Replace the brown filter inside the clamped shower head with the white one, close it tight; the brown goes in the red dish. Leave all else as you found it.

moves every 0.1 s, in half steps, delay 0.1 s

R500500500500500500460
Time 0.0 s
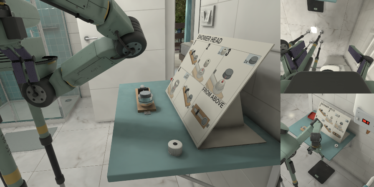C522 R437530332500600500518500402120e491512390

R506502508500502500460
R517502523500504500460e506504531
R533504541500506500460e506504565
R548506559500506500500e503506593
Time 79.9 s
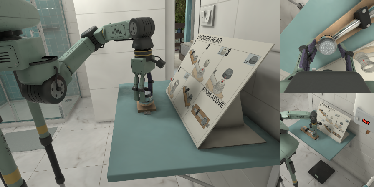C522 R501568412500600500545500589068e440518478

R500498500500388500500e500500500
R500500500500390500500e499496499
R500500500500388500500e500502500
R500500500500386500500e499498499
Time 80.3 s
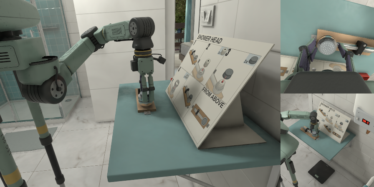C522 R501568412500600500465500594068e440517477

R500500500500388500500e500498500
R500500500500390500500e503500500
R500500500500390500500e499494499
R500500500500394500500e494486494
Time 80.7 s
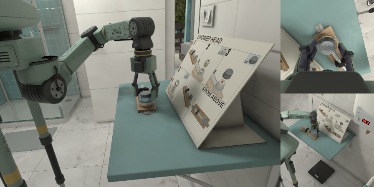C522 R501568412500600500407500536068e440517478

R500500500500436500500
R500500500500478500500e500502500
hold
R500500500500500500500
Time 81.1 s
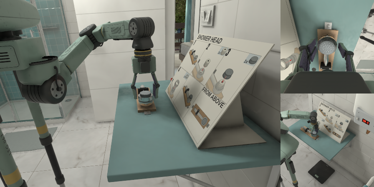C522 R501568412500600500401500486068e439515477

hold
R500500500500502500460
R500500500500506500460
R500500500500514500460
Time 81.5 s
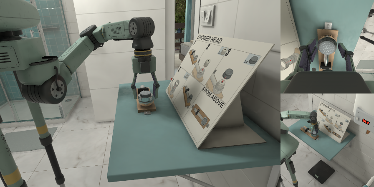C522 R501568412500600500401500487065e439516477

R500500500500536500460
R500500500500562500490
R500500500500584500490
R500500500500600500490e527554510
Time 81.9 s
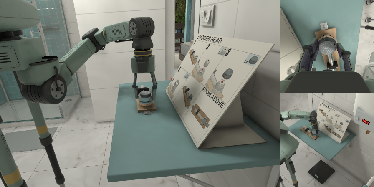C522 R501568412500600500402500521056e441519478

R500500500500604500500e517534506
R500500500500606500500e507512501
R500500500500610500500e499494499
R500502500500606500500e499496499
